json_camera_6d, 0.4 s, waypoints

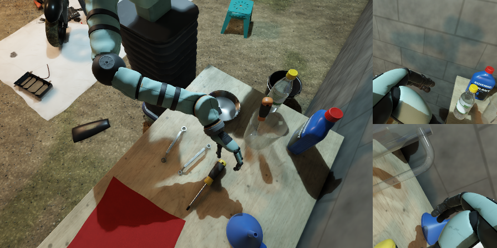R 137 121 642, 4 80 60, 72 39 -58, 57, tips 13 5 105, 18 74 105, 3 74 106. L 237 -437 613, -10 97 23, -99 -7 -14, 81, tips 13 10 103, 18 -89 104, 3 -89 105. Camera 720, -2 -45 -89
{"right": {"position": [0.137, 0.121, 0.642], "rotation": [0.696, -0.452, 0.558, 0.717, 0.391, -0.578], "gripper": 0.057, "thumb": [0.013, 0.005, 0.105], "index": [0.018, 0.074, 0.105], "middle": [0.003, 0.074, 0.106]}, "left": {"position": [0.237, -0.437, 0.613], "rotation": [0.124, 0.245, -0.962, -0.987, -0.065, -0.144], "gripper": 0.081, "thumb": [0.013, 0.010, 0.103], "index": [0.018, -0.089, 0.104], "middle": [0.003, -0.089, 0.105]}}

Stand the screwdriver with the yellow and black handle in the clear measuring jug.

{"right": {"position": [0.115, 0.123, 0.660], "rotation": [0.666, -0.404, 0.627, 0.741, 0.452, -0.496], "gripper": 0.057, "thumb": [0.013, 0.005, 0.105], "index": [0.018, 0.073, 0.105], "middle": [0.003, 0.074, 0.106]}, "left": {"position": [0.237, -0.437, 0.613], "rotation": [0.124, 0.243, -0.962, -0.987, -0.065, -0.144], "gripper": 0.081, "thumb": [0.013, 0.010, 0.103], "index": [0.018, -0.089, 0.104], "middle": [0.003, -0.089, 0.105]}}
